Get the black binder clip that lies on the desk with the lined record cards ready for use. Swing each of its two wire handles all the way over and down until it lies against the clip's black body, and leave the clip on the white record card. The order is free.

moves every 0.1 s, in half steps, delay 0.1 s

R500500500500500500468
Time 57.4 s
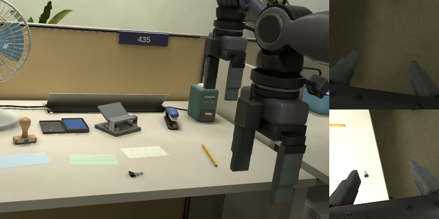C515 R536554486499600501536501407094e581522539 L539563389500600500535500406094e587510336

R492502503500510500500 L501500504502494500500
R481504510500528500500 L503500510504484503500
R463508517500554500500 L506502519507472505500
R444514525500578500500 L507502527513458506500
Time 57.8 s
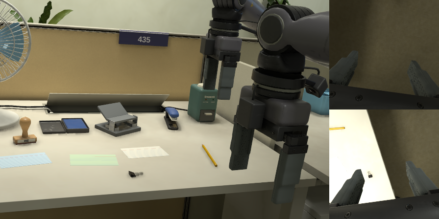C515 R533555487500600501521501402065e581521539 L540563390499600501543502410094e587510335

R434520530500594500500 L506504533517450506500
R431526531500598500500 L503506535518448504500
R434530530500598500500 L501506536520448503500
R436534530500600500500e480478485 L501508536520448503500
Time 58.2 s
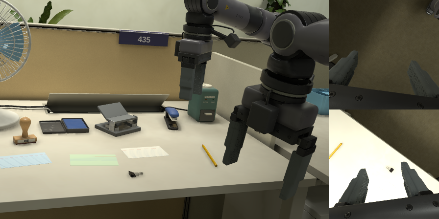C515 R518560494500600500453500412062e577519537 L541564398492599512572514432094e588510333

R438538528500600500500e476480483 L500510534520448501500
R438540528500600500500e470494480 L500510534522448499500
R442548527500598500500 L498512534524448499500
R446552525502598500500 L496512534525448497500
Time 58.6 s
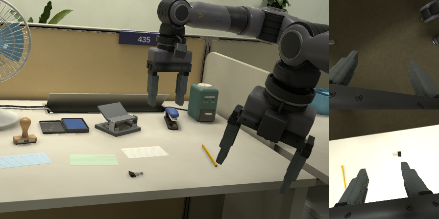C515 R504568500501600500405501468062e571515532 L540566405484596523592523469094e588512332

R451556522502600500500 L496512534525450495500
R455562520500600500500 L496514534525452493500
R461566517500598500500 L494514531527452492500
R468570514502598500500 L492512531528452490500
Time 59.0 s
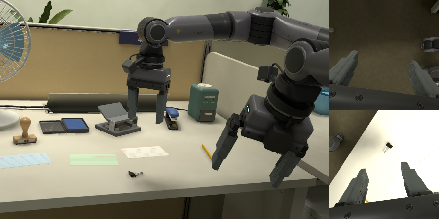C515 R494581505500600500409500542062e564516527 L539569413476591533597522510094e587515332

R476570511502596500500 L492512529528454490500
R483570508500592500500 L492514529528456490500
R489560505500568500500 L495510524521466491500
R496546501502530500500 L496508516515478494500
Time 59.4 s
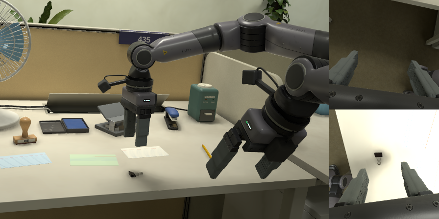C515 R489597507500600500457500590062e558520522 L537572419470585542589509545094e587519332

R500528502500508500500 L497504508508488497500e500500500
hold
R500502500
hold
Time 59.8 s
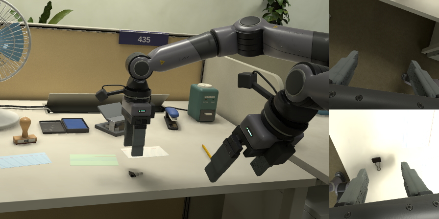C515 R489602507500600500464500593062e556523520 L537573421468584544585505552094e587520332

R500500500502498500475
R499504496
R497510492
R496520487
R494530483
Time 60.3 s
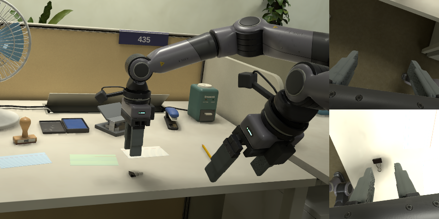C515 R489603506500600501464499593037e556523519 L537573421468584544585505552094e587520332

R494536481
R496538485500498502500
R495536489
R497534494500500500500
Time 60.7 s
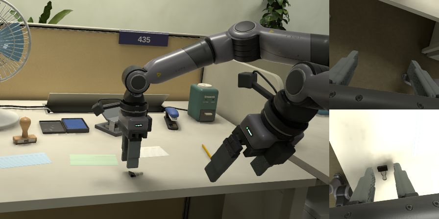C515 R488610502500600501463499593037e553526516 L537573421468584544585505552094e587520332

R499526496
R500516498
R500508500
hold
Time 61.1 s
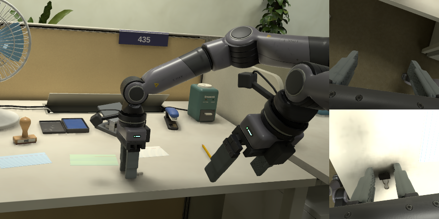C515 R487616501500600500463500593037e552529514 L537573421468584544585505552094e587520332

hold
R500500500500500500463
hold
hold
hold
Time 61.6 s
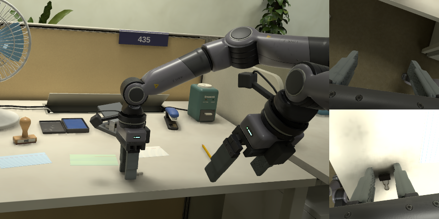C515 R487617501500600500463500593034e552529513 L537573421468584544585505552094e587520332

hold
hold
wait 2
R502480498 L499502506504494499500
R505456493498500500500 L497504510509486495500
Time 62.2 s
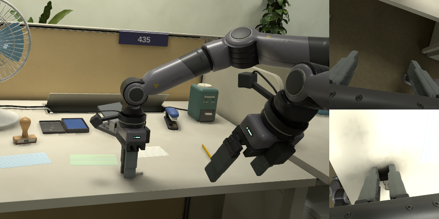C515 R487616501500600500463500593020e552529513 L537573421468584545585505552094e587520332

R512428473487496494500 L496508516515478492500
R522412453477492489500 L493510519522472489500
R533416430471490488500 L493512521526470487500
R542430413471490488500 L491512521526470487500
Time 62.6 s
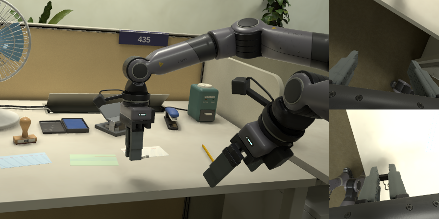C515 R491600494505599489460512591020e555524518 L535575424465580550574491567094e586522333

R547444403472490486500 L491512521524470487500
R550456398470490486500e505492505 L491512521526470487500
R550464394469490488500e504494503 L491512521526470485500
R550468394469492490500e500496500 L491512519526472483500
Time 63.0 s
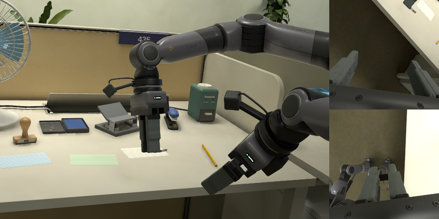C515 R502589472516594469456535582020e557521521 L533578429460573556556471578094e586529334

R552468394469492490500 L489512519526472483500
R552464396469492490500 L487512519526474485500
R549460404471492492500 L487516522520480488500
R545458415475494493500 L487520524513488494500
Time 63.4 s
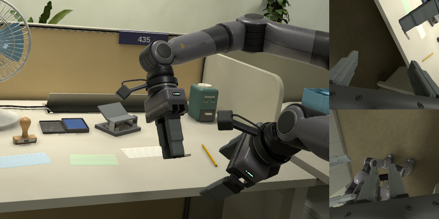C515 R514581449526583450455556569020e557521521 L531580433456566561535450579094e586537335

R534464442484496496500 L489518521
R521476466 L492512513
R508486485498500500500 L495506505500500500500
hold
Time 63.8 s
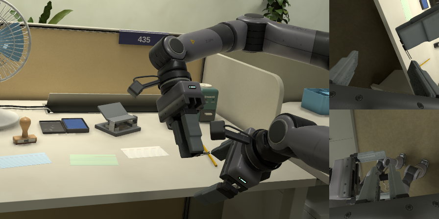C515 R521575438529577443454563562020e557520520 L529584437455564562531446578094e586541339

hold
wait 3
R500502502
hold
hold
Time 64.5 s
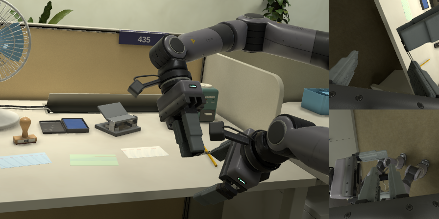C515 R521574438529577443455564562020e557520520 L528584437455564562531446578094e586541340

hold
L498500502
L497500504502500502500
L496498501501500504500
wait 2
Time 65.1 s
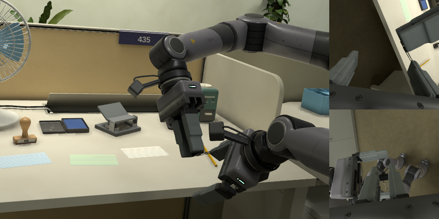C515 R521575438529577443455564562020e557520520 L528584437454563563532446578094e586542340

hold
L496500497502498502500
L494500497501496504500
hold
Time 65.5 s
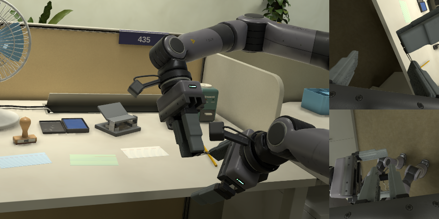C515 R521575438529577443455564562020e557520520 L527584437453562562532446578094e586542340

L498500500
L498498500
L498496502500498500500
L498496502503496496500
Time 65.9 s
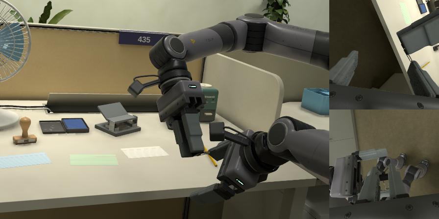C515 R521575438529577443455564562020e557520520 L527583437452562562532446578094e586542340

L499496504505492493500e500498502
L501498504510486485500
R500500500 L505496507515480480500
L505496507517478476500
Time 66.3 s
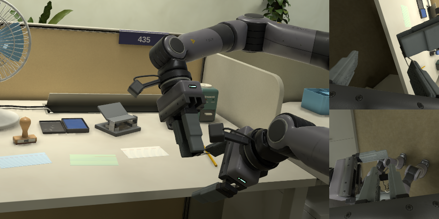C515 R521575438529577443455564562020e557520520 L527583438452562562520440577094e586543340

L503496508519476476500
L501496506519476476500
L503496506517476476500
L503494506517476476500e503512506
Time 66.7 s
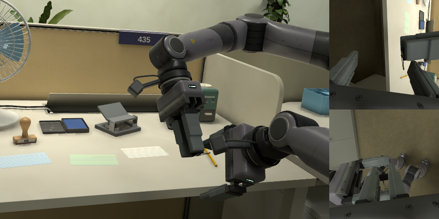C515 R521575438529577443455564562020e557520520 L527582439452562562495427569094e587547342

L503496506517478476500
L503494508517478476500
L505494511517478478500
L500486514512486485500
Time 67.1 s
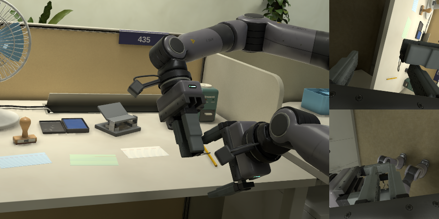C515 R521575438529577443455564562020e557520520 L528580441452562562470422555094e588550343

L494478517505494495460
L492478515500498500460
L494484513500500500460
L497490506
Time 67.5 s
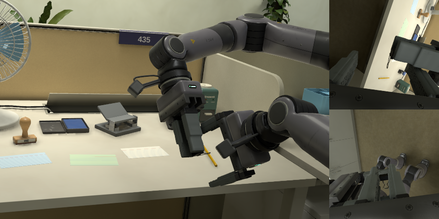C515 R521575438529577443455564562020e557520520 L527577444452562562464422551094e588550347

L500496502500500500460
L500500500500500500469
L500500500500500500460
L500500500500500500470
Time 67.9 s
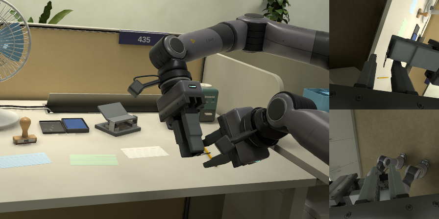C515 R521575438529577443455564562020e557520520 L527576445452562562464422551015e587549348

hold
hold
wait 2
R500500500498502500510
R500500500498502500509
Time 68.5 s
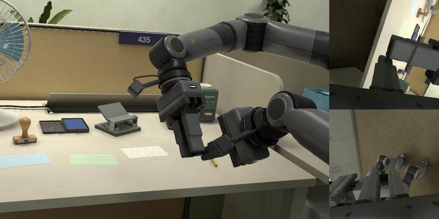C515 R521575438529577443454563563020e556520520 L527576445452562562464422551001e587549348

hold
hold
hold
hold
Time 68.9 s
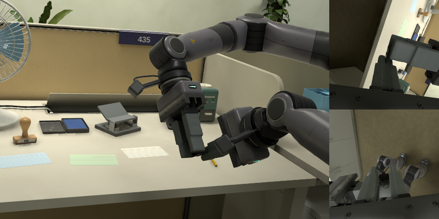C515 R521575438529577443455564563030e557520520 L527576445452562562464422551001e587549348

R498496502
R495490505
R496484514 L500500500497504506500
R497478522 L500500500490512511500
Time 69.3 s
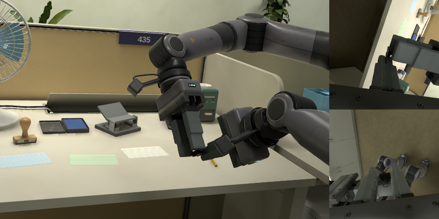C515 R520574439529577443455564562029e557520520 L527576445452562562464422551001e587549348

R505480523 L500500500488516517500
R519492521 L500500500488516517500
R526500516500498500491 L500500500490512513500
R521502511 L500500500495506507500
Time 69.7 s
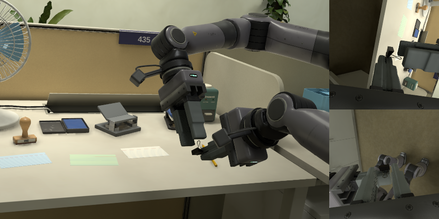C515 R522570443529576442455564562029e560520524 L527576445452562562478423560001e587547347

R513502506
R506502503
hold
R500502500500500500480
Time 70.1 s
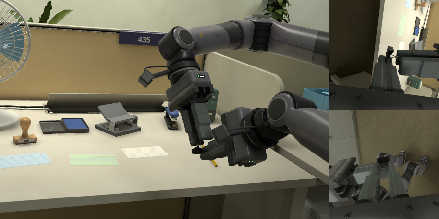C515 R525570445529576443455564562020e562521526 L527576445451562562482424562001e586547347

R500500500
hold
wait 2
R498500500 L500500500498502502500
R496498499 L500500500495506505500
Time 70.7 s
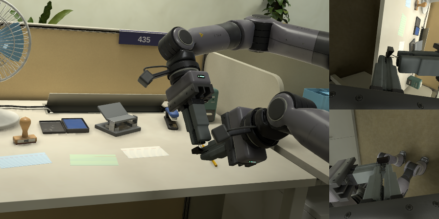C515 R525571445529576443455564562009e562521526 L527576445451562562482424562001e586547347

R494498499 L500500500493510509500
R492498497 L500500500492512511500
R492498497 L500500500490512513500
R493498495 L502500500490514515500e494482499
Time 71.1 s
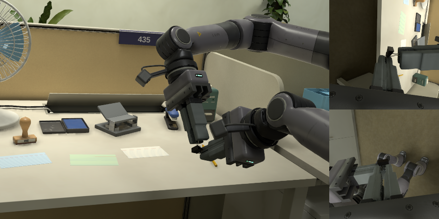C515 R523570445530576443455564562009e562520525 L527576445452562562492427568001e586546347

R493498495e495488493 L502498502490514515500
R495500495e497492496 L500500500488514515500
R496500497 L500500500485520520500
R496500499 L500500502480526526500
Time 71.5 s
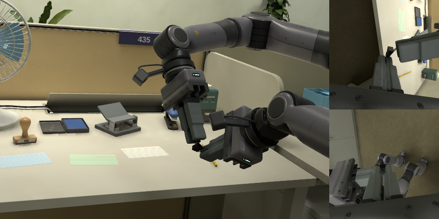C515 R522570444529577443455564562009e561519524 L527576445451562561508433574001e585542347

R498498500 L500498502478528527500
R498498500 L505498505478532529500
L505496507478532531500
L505496507478532531500
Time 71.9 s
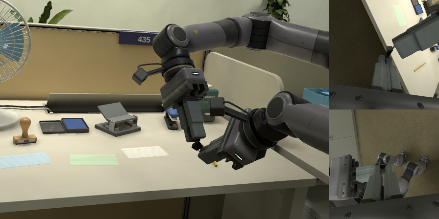C515 R522569445530576443455564562009e560519524 L526576444451563561536451579001e584538346

R501502496 L507496509480534532500
L509496511478534531500
R504502499 L507494511473540537500
R506502501 L507494511470546542500e497462506
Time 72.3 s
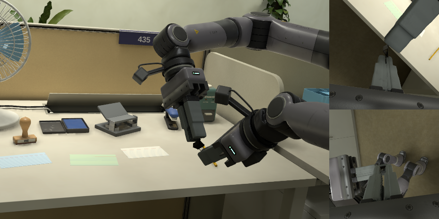C515 R522569445530577443455564562009e561519524 L526576444451563560563477575001e584534346

R508502501 L505494509470546544500e497458510
R508504499 L507494511470542540500
R506504499 L507496511478532531500
L505496511487522521500
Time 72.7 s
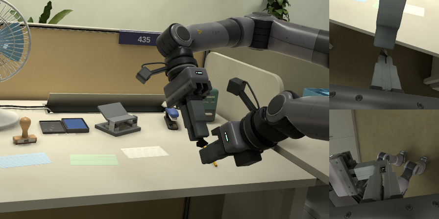C515 R524569446530577443455564562009e562519526 L527576444451563560583514553001e583525347

R501504496 L505496509495512509500
L505496509499506504500
R501502496500502500500
hold
hold
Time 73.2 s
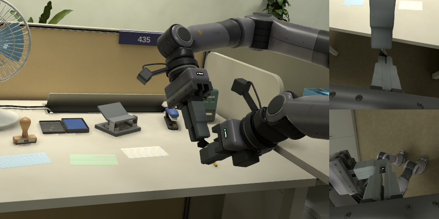C515 R524569446530577443455564562009e563519526 L526576444451563561586522547001e583524348

L501498504
R500500498 L500500502500500500512
R500500500
hold
R500500500500500498500 L500500500
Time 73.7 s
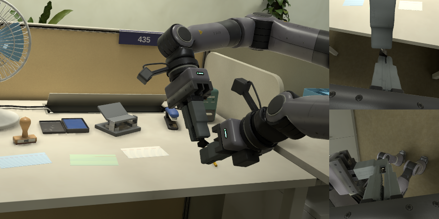C515 R524569446529577443455564562009e563519526 L526576444451563561586521547012e583524348

hold
L501502496
L501504496
L501506496
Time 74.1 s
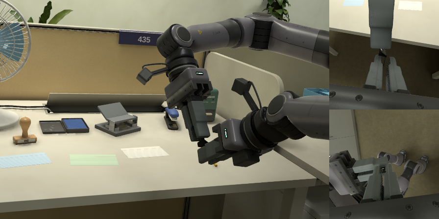C515 R524569446530576443455564562009e562519526 L527576444451563561586522547013e583524348

L501504496
hold
hold
L500500500500500500487
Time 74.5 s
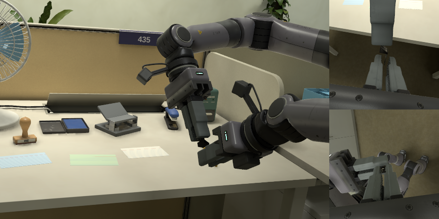C515 R524569446530577443455564562009e562519526 L527577443451563561586522547013e583524347

hold
hold
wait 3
L500500500500502502500
R502502502 L500500500495508507500
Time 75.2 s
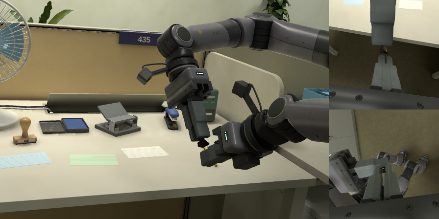C515 R524569446530577443455564562009e562519526 L527577443451563561586521547001e583524347

R506502503 L500500500485518518500
R511504506 L502500502476530531500
R515504506 L502498502468542542500
R516506502 L503498504466548546500
